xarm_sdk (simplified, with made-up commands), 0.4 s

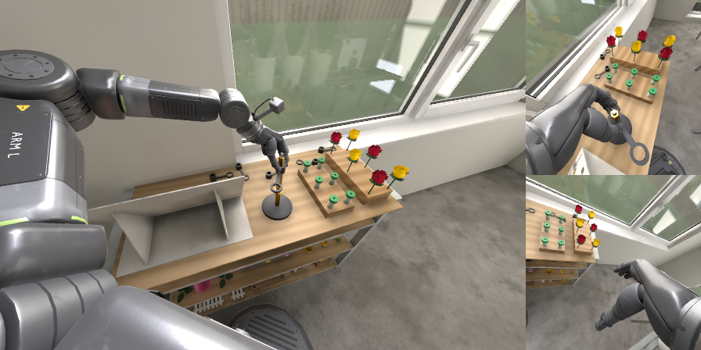R 313 -395 389, 0 0 -100, 100 0 0, 96, tips 15 -12 123, 21 106 124, 4 106 125, -13 107 122, -28 104 102. L 467 99 230, -27 -43 -86, -96 19 21, 21, tips 15 -27 124, 24 -62 125, 6 -65 125, -10 -43 56, -22 -42 51. Base. Head 18 45. Camera 69 24 591, 67 22 -71, 32 -95 0
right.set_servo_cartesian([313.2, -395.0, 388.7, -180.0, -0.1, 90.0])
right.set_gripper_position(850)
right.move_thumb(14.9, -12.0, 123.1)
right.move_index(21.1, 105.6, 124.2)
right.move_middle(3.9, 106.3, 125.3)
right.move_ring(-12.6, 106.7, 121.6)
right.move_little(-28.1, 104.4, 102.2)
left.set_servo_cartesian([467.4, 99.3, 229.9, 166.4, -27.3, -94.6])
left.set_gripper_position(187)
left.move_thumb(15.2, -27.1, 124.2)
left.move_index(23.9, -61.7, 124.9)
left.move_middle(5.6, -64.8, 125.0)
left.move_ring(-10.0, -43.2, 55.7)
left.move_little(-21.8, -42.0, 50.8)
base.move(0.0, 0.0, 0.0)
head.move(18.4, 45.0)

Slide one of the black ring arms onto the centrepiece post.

right.set_servo_cartesian([312.9, -395.0, 388.8, -180.0, -0.1, 90.0])
left.set_servo_cartesian([466.2, 99.8, 172.1, 165.9, -27.3, -94.4])
left.set_gripper_position(53)
left.move_thumb(15.2, -46.1, 118.2)
left.move_index(22.5, -55.3, 122.5)
left.move_middle(5.8, -53.5, 120.8)
left.move_ring(-10.4, -42.8, 55.6)
left.move_little(-21.4, -42.0, 50.8)
